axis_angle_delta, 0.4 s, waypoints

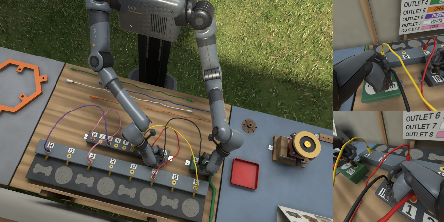R 623 210 40, -30 63 -71, 95 26 -16, 1, tips 16 33 106, 25 56 109, 6 45 63, -14 43 56. L 626 376 82, -1 -50 -87, -98 -15 10, 0, tips 17 -37 107, 25 -55 109, 6 -44 73, -13 -41 65. Base. Camera 877 174 1236, -38 0 -92, -22 97 9

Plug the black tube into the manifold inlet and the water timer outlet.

right position: 0.0 -0.2 -1.2; rotation: -0.67 0.74 -0.10 0.8; gripper: 0.0; thumb: 0.5 1.8 -0.8; index: -0.1 -1.6 -1.1; middle: 0.0 0.0 0.0; ring: 0.0 0.0 0.0
left position: 0.1 0.1 -2.1; rotation: -0.08 0.99 -0.07 0.6; gripper: 0.0; thumb: 0.3 -1.9 -1.0; index: -0.2 1.9 -1.3; middle: 0.0 0.0 -0.4; ring: 0.0 0.0 -0.4
base: 0.0 0.0 0.0
